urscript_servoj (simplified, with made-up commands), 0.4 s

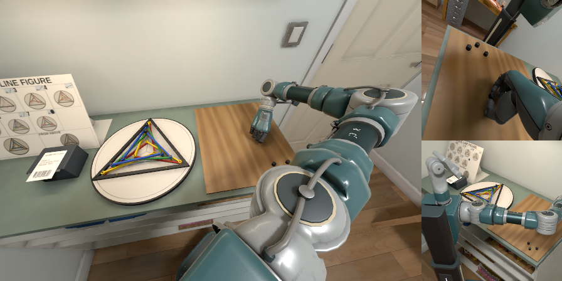R joints 83 101 -103 84 122 -98 -134, 240 -517 4, -2 5 -100, -41 91 5, 8, tips 17 29 106, 18 61 108, 7 44 74, -10 41 66, -21 39 60. Torso joints 620. Base. Head -45 51. Camera 104 -60 516, 44 -44 -78, -71 -71 0
servoj([1.4479, 1.7553, -1.7932, 1.4727, 2.1341, -1.7128, -2.3455])
rq_move(234)
set_thumb([0.017, 0.029, 0.106])
set_index([0.018, 0.061, 0.108])
set_middle([0.007, 0.044, 0.074])
set_ring([-0.010, 0.041, 0.066])
set_little([-0.021, 0.039, 0.060])
set_torso([0.620])
set_base([0.000, 0.000, 0.0000])
set_head([-0.7844, 0.8917])

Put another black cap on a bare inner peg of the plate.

servoj([1.4459, 1.7528, -1.7976, 1.4721, 2.1370, -1.7107, -2.3473])
rq_move(247)
set_thumb([0.017, 0.031, 0.106])
set_index([0.018, 0.057, 0.107])
set_little([-0.021, 0.039, 0.059])
set_base([0.000, 0.000, -0.0001])
set_head([-0.7820, 0.8911])
